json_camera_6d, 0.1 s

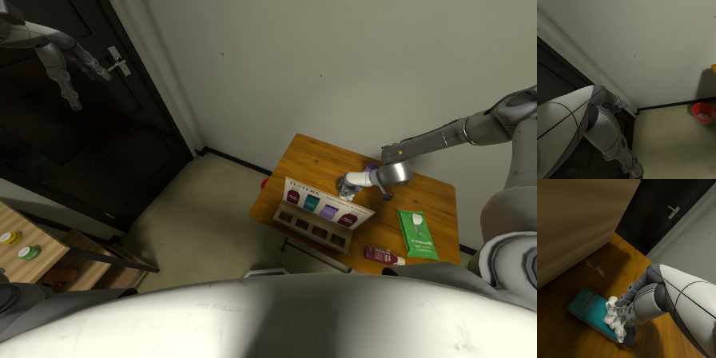R 349 64 819, -2 55 84, -90 -37 22, 0, tips 17 43 135, 26 55 136, 7 53 136, -11 51 132. L -420 -214 424, 0 55 84, 7 83 -55, 104, tips 9 10 133, 25 -112 135, 6 -113 135, -11 -113 131. Base. Camera 768, 0 -55 -84
{"right": {"position": [0.349, 0.064, 0.819], "rotation": [-0.428, 0.750, -0.504, -0.903, -0.369, 0.219], "gripper": 0.000, "thumb": [0.017, 0.043, 0.135], "index": [0.026, 0.055, 0.136], "middle": [0.007, 0.053, 0.136], "ring": [-0.011, 0.051, 0.132]}, "left": {"position": [-0.420, -0.214, 0.424], "rotation": [0.997, -0.060, 0.038, 0.071, 0.834, -0.547], "gripper": 0.104, "thumb": [0.009, 0.010, 0.133], "index": [0.025, -0.112, 0.135], "middle": [0.006, -0.113, 0.135], "ring": [-0.011, -0.113, 0.131]}, "base": [0.000, 0.000, 0.000]}

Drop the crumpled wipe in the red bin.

{"right": {"position": [0.348, 0.063, 0.819], "rotation": [-0.428, 0.751, -0.503, -0.904, -0.369, 0.218], "gripper": 0.000, "thumb": [0.019, 0.062, 0.128], "index": [0.022, 0.043, 0.131], "middle": [0.006, 0.046, 0.132], "ring": [-0.011, 0.051, 0.132]}, "left": {"position": [-0.420, -0.215, 0.424], "rotation": [0.998, -0.059, 0.039, 0.070, 0.835, -0.546], "gripper": 0.104, "thumb": [0.009, 0.010, 0.133], "index": [0.025, -0.112, 0.135], "middle": [0.006, -0.113, 0.135], "ring": [-0.011, -0.113, 0.131]}, "base": [0.000, 0.000, 0.001]}
